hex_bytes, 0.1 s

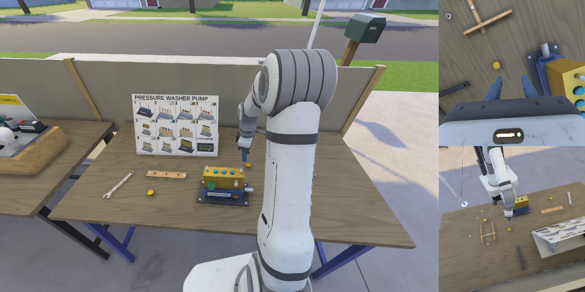R 120 566 559, 5 100 -3, -36 -1 -93, 42. Base. Camera 703, 0 67 74, 100 0 0

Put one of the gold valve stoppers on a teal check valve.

8137528F27F67E17EE9F3800800800
